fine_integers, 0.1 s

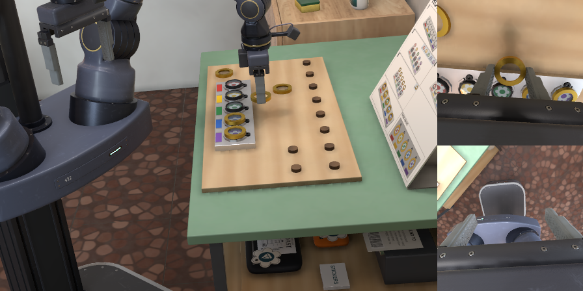R 335 -101 1134, 0 0 -100, 0 -100 0, 110. L 345 396 870, 0 0 -100, 62 -78 0, 49. Camera 1263 -812 1583, -58 65 -49, 78 62 -9
33537,-10105,113361,31393,2,-32,11000,34468,39566,87009,-29645,-10300,-64,4876

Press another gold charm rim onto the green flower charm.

33529,-10100,113372,31398,-23,-16,11000,30842,37634,86826,-29648,-10302,-13,3904
